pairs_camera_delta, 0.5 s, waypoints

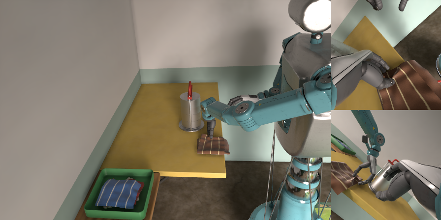R 372 7 1466, -61 69 40, -79 -54 -28, 49, tips 15 15 124, 21 79 125, 4 79 125. L 244 130 1460, 5 95 32, -11 32 -94, 32, tips 15 -24 124, 21 -71 125, 4 -71 125. Base. Camera 865, -8 -87 -48

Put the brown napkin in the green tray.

R: position x=+0 y=+0 z=+0 grip=+1 thumb thumb_x=+0 thumb_y=+0 thumb_z=+0 index index_x=+0 index_y=+0 index_z=+0 middle middle_x=+0 middle_y=+0 middle_z=+0 | L: position x=+1 y=-6 z=-5 rotation rx=+2.3 ry=-0.6 rz=-0.8 grip=+6 thumb thumb_x=+0 thumb_y=+4 thumb_z=+0 index index_x=+0 index_y=-3 index_z=+0 middle middle_x=+0 middle_y=-2 middle_z=+0 | base forward=+0 left=+0 turn_left=+0.0
